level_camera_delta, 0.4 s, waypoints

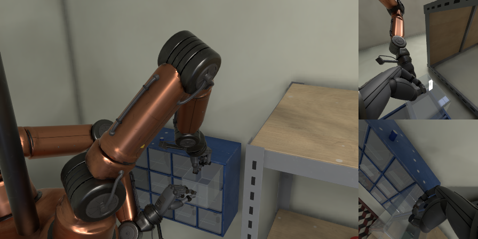R 49 600 955, 0 100 0, 46 0 89, 3, tips 15 27 90, 15 48 91, 6 38 53, -9 35 47. L 25 636 883, 90 13 42, -12 99 -5, 0, tips 13 -35 104, 14 -44 105, 6 -38 52, -8 -36 47. Camera 1838, -1 40 91, 100 2 0

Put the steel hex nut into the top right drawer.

R500573498500500500497t501505497i501493496m500500500r500500500 L499500501500500500500t506462473i509537469m500501500r500501501
